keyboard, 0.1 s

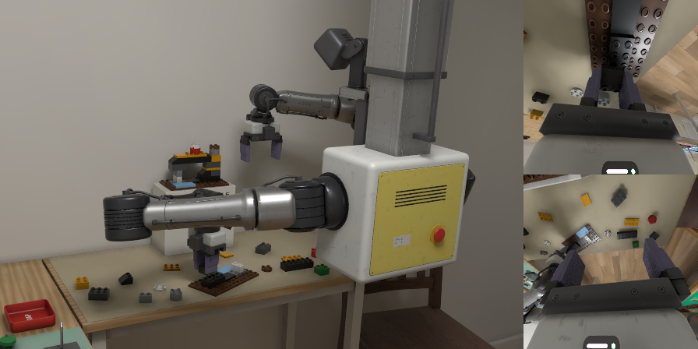R 18 424 1920, 0 100 0, 85 0 52, 94. L -115 673 1654, 0 100 0, 74 0 -67, 30. Base. Camera 734, 1 24 97, 100 -5 0

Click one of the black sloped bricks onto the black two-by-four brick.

L> d7 f2 w4 q1 x30
